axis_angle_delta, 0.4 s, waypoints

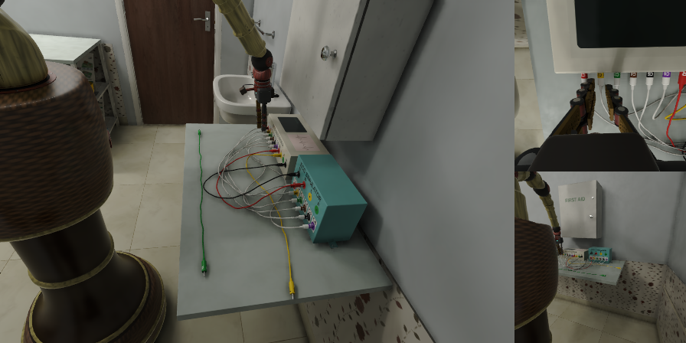R 805 91 82, 13 -4 -99, -30 -95 0, 19. Base. Camera 207 -769 604, 46 66 -60, 86 -50 11

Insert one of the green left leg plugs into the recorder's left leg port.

position: -9.8 5.9 1.4; rotation: -0.01 0.00 1.00 34.1; gripper: 3.4
base: 0.1 0.0 0.0
